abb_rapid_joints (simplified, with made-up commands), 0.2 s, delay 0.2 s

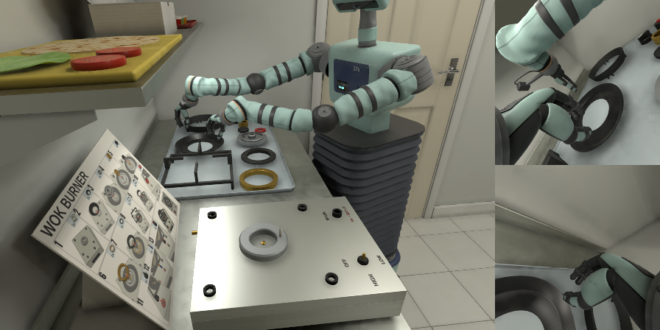R joints 69 32 -24 48 47 -113 111, 681 -357 83, 0 0 -100, 42 -91 0, 22, tips 13 22 104, 20 56 106, 5 57 105. L joints 75 4 -44 50 82 -49 -11, 598 -182 84, 14 -31 -94, -40 85 -34, 22, tips 13 -22 105, 20 -56 106, 6 -57 105. Torso joints 243. Base. Camera 942 905 537, -36 -81 -47, -91 42 -4
T_ROB_R: MoveAbsJ [69.3,31.5,-24.1,47.7,47.0,-112.9,111.0], v10, fine, tool0;
T_ROB_R: g_MoveTo 22.1;
T_ROB_R: Set_thumb [12.7,21.9,104.3];
T_ROB_R: Set_index [19.7,56.4,105.6];
T_ROB_R: Set_middle [5.5,56.9,105.0];
T_ROB_L: MoveAbsJ [75.3,3.6,-44.1,50.0,81.9,-48.8,-10.5], v10, fine, tool0;
T_ROB_L: g_MoveTo 22.3;
T_ROB_L: Set_thumb [12.7,-21.8,104.5];
T_ROB_L: Set_index [19.7,-56.4,105.6];
T_ROB_L: Set_middle [5.5,-57.0,105.3];
Set_torso [243.0];
Set_base [0.0,0.0,0.0];

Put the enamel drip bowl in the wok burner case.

T_ROB_R: MoveAbsJ [68.0,30.4,-26.4,43.5,43.9,-105.4,109.3], v150, fine, tool0;
T_ROB_R: g_MoveTo 22.7;
T_ROB_R: Set_thumb [12.8,21.4,104.6];
T_ROB_R: Set_middle [5.5,57.2,105.4];
T_ROB_L: MoveAbsJ [73.6,0.5,-43.1,43.5,83.2,-45.2,-18.9], v150, fine, tool0;
T_ROB_L: Set_thumb [12.8,-21.1,104.6];
T_ROB_L: Set_index [19.7,-56.3,105.6];
T_ROB_L: Set_middle [5.5,-57.1,105.4];
Set_base [0.0,0.2,0.0];
